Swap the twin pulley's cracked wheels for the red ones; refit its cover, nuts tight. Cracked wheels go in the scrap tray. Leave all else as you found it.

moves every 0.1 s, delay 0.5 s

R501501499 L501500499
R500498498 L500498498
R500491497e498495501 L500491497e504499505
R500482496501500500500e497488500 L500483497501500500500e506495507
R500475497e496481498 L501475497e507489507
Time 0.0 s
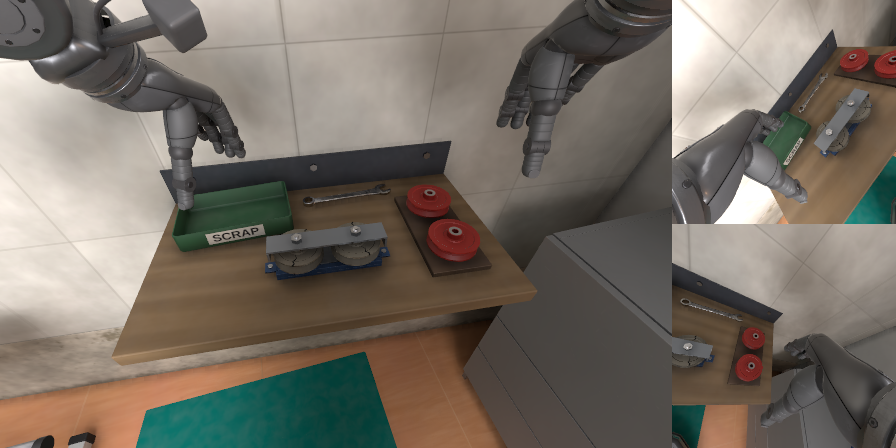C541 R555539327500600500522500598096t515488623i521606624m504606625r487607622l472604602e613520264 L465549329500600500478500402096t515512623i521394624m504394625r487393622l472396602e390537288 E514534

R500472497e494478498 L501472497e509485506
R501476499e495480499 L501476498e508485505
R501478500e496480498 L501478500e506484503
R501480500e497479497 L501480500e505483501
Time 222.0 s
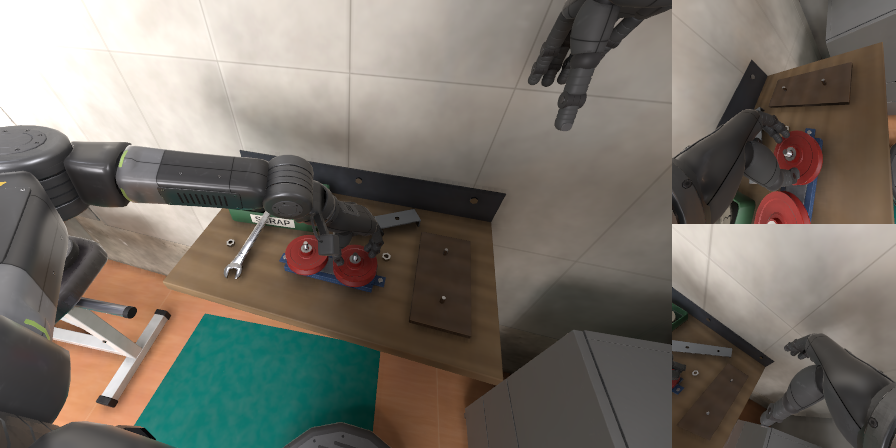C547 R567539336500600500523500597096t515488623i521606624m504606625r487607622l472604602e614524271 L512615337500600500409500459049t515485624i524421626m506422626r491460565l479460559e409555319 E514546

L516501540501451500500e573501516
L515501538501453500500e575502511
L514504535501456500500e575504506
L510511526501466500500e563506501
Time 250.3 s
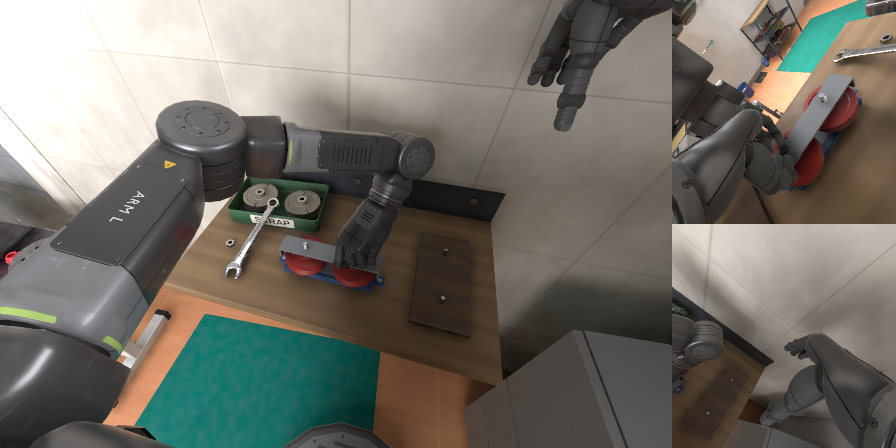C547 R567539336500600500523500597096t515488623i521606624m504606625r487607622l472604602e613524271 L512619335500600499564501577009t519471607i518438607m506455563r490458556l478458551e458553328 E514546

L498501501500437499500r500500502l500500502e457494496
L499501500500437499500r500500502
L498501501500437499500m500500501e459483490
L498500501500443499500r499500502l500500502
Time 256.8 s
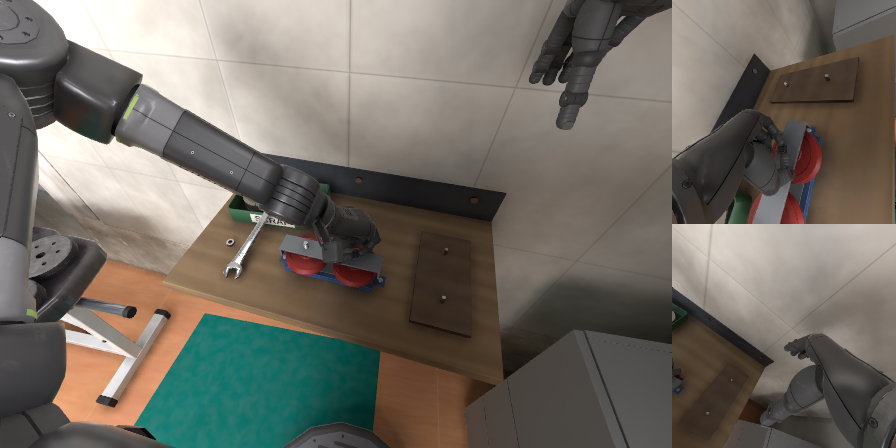C547 R567538336500600500523500597096t515488623i521606624m504606625r487607622l472604602e614524270 L512619337500600501410500457005t518467606i518440608m507455562r490457556l478459551e425522319 E514546

L499501499499511500500
L499501498499511500500
L499501498500510500500e503522507
L499501499500510500500
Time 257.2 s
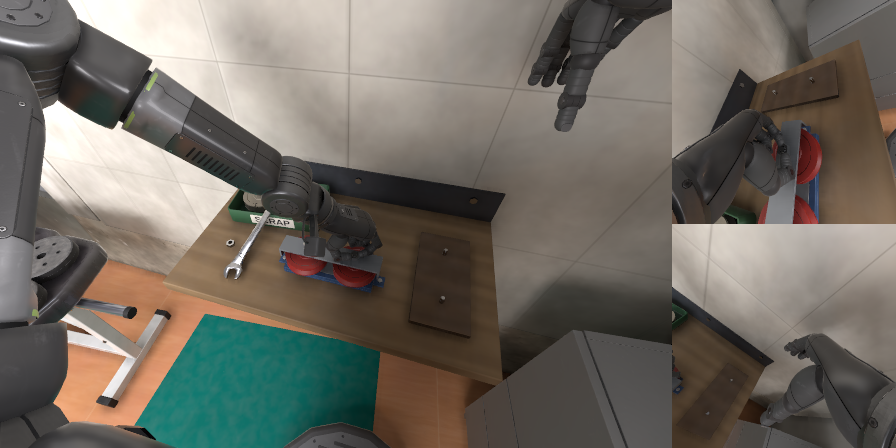C547 R567539336500600500523500597096t515488623i521606624m504606625r487607622l472604602e613524271 L512620337500600501403500476005t518467606i518440608m507455562r490457556l478459551e428519319 E514546

L499501499500510500500
L499501499500510500500
L499501499500510500500
L499501498500510500500
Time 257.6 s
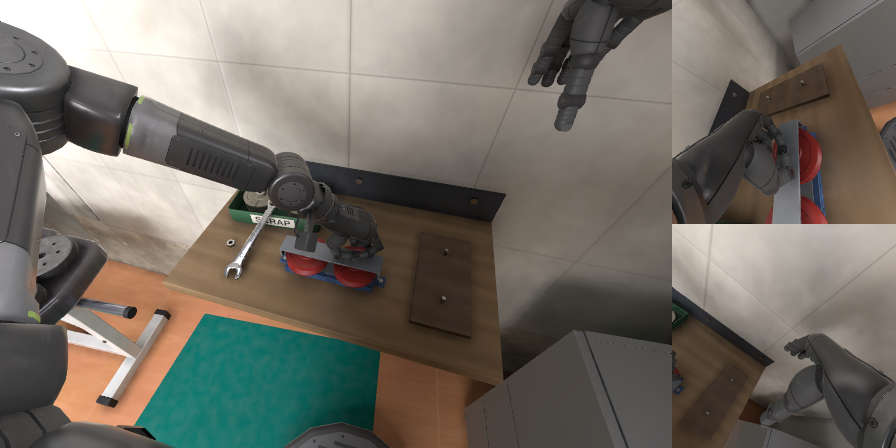C547 R567539336500600500523500597096t515488623i521606624m504606625r487607622l472604602e614524270 L512620337500600501401500489005t518467606i518440608m507455562r490457556l478459551e419532320 E514546

L499501498499511500500
L499501498500522501500
L499501498500536501500
L499501498500548501500e538523514
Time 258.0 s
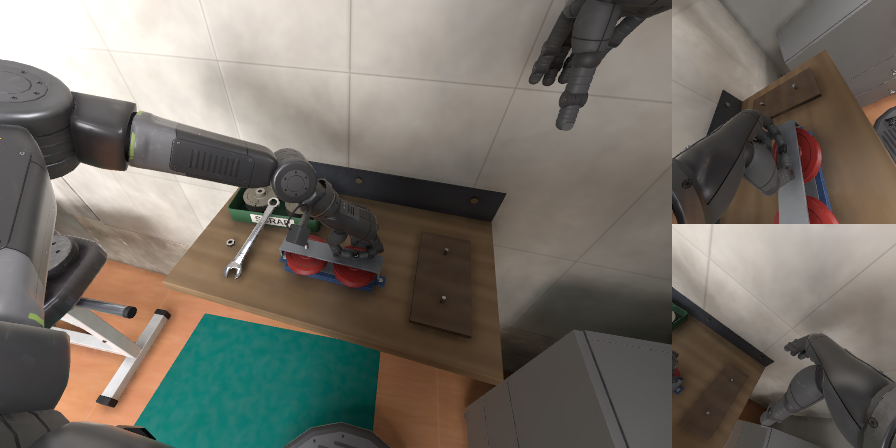C547 R567538335500600500523500597096t515488623i521606624m504606625r487607622l472604602e614524270 L512619337501600501400501503005t518467606i518440608m507455562r490457556l478459551e416540321 E514546

L499501497500557500500
L499501497500562500500e564512515
L499501497500564500500
L498501497500564500500e571502507
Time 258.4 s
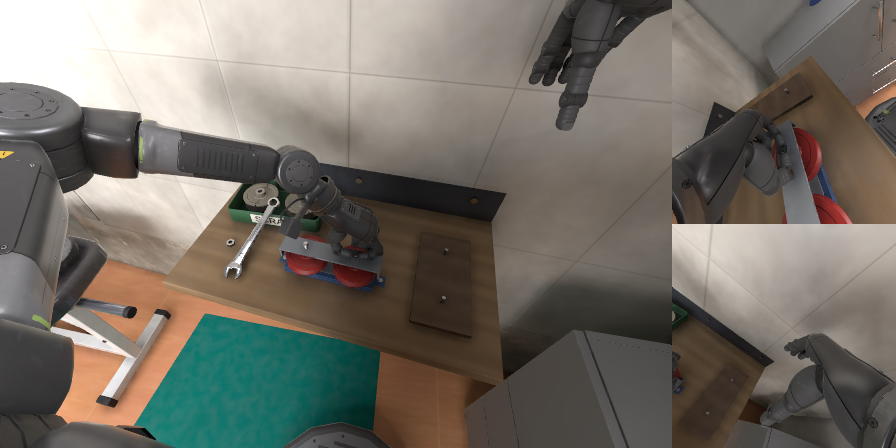C547 R567539336500600500523500597096t515488623i521606624m504606625r487607622l472604602e614524270 L512619337501600500402500521005t518467606i518440608m507455562r490457556l478459551e416546322 E514546

L497501496500564500500
L497501497500564501500e567495498
L496501497501564501500
L496501498501558501500e550491494
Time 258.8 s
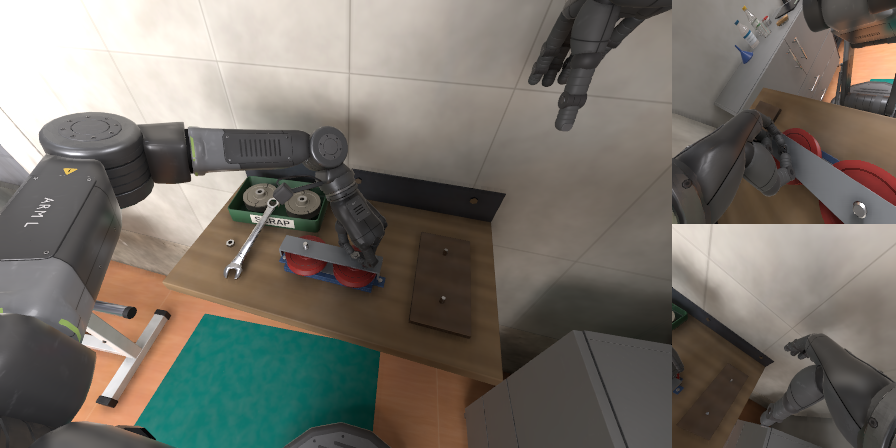C547 R567539336500600500523500597096t515488623i521606624m504606625r487607622l472604602e614524270 L512620336501600500440500580005t518467606i518440608m507455562r490457556l478459551e429555327 E514546

L496501498501536501500
hold
L497501500501502500500
hold
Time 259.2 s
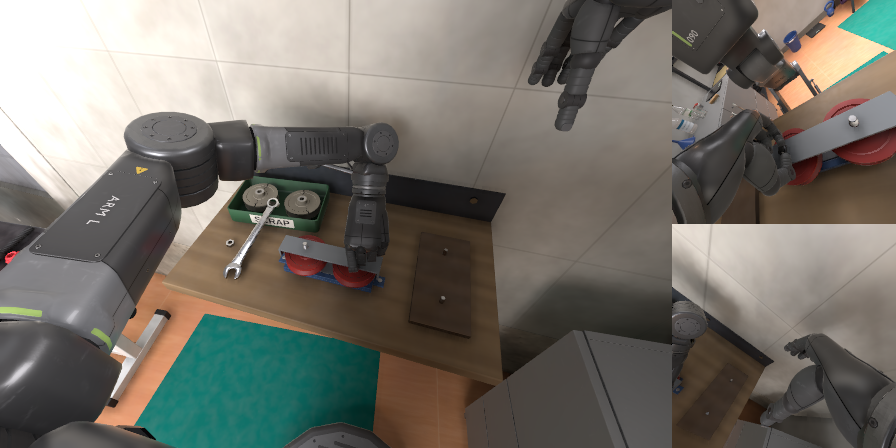C547 R567539335500600500523500597096t515488623i521606624m504606625r487607622l472604602e613524270 L512619335501600499523501597005t518467606i518441608m507455562r490457556l478459551e450556328 E514546

hold
Lt499497498i501505497
L497501499501499500500t499499499i500502499
L497500499501498500500t500501500i500499500
